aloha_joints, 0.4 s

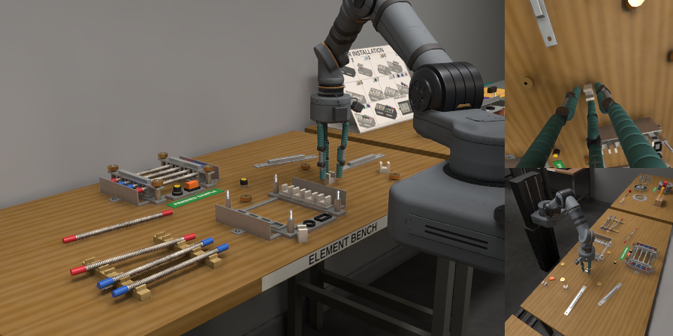R joints 33 -8 47 88 -14 53 -157, 575 -261 30, -1 0 -100, -88 -47 1, 35. Torso joints 742. Base. Camera -299 936 487, 66 -69 -29, -72 -69 -1
[0.568, -0.136, 0.828, 1.535, -0.244, 0.919, -2.734, 0.28, 0.742, 0.000, 0.000, 0.000]

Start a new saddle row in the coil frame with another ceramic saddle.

[0.569, -0.136, 0.846, 1.539, -0.235, 0.891, -2.730, 0.28, 0.742, 0.000, 0.000, 0.000]
